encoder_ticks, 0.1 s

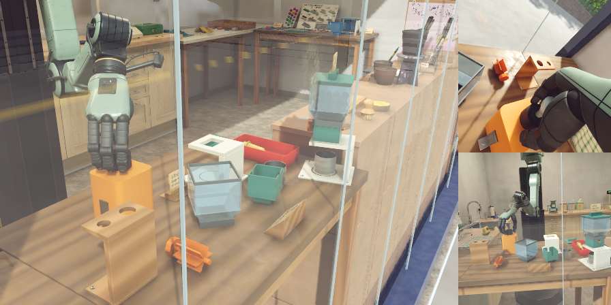R joints 31 6 117 -18 -90 26, 486 -297 148, -1 0 -100, 47 -88 0, 53, tips 20 20 148, 27 93 150, 5 91 150, -16 89 146. Torso joints 821. Camera 1003 -984 490, -35 86 -37, 92 38 1
2398,2116,3377,1838,1019,2340,53,20,20,148,27,93,150,5,91,150,-16,89,146,821

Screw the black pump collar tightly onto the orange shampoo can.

2462,2100,3395,1992,1069,2120,52,19,21,148,27,91,150,5,91,150,-16,92,146,821
